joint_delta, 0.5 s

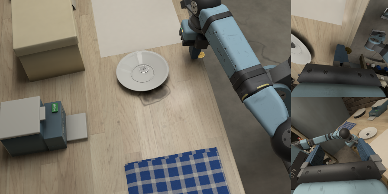R joints 21 33 1 134 -86 64 4, 458 -214 280, 35 94 -7, 85 -34 -40, 94. L joints 59 14 -69 99 52 -103 -17, 552 -5 19, 16 0 -99, -99 0 -16, 0. Torso joints 290. Camera 750 793 915, -3 -60 -80, -99 15 -7

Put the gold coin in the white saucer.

L511526440611333522568518
